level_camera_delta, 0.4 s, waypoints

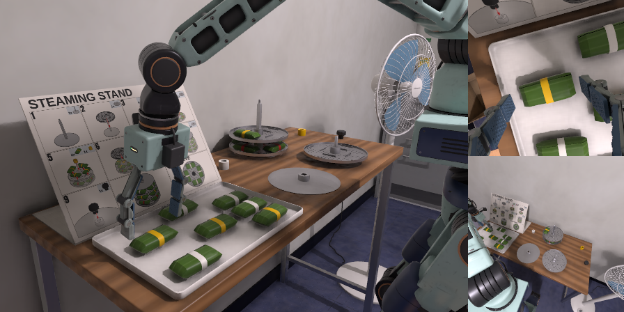R -148 319 602, -13 98 11, 63 0 78, 99. Base. Camera 379, 0 31 95, 100 -1 0

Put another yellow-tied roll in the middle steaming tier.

R500533500500499500500
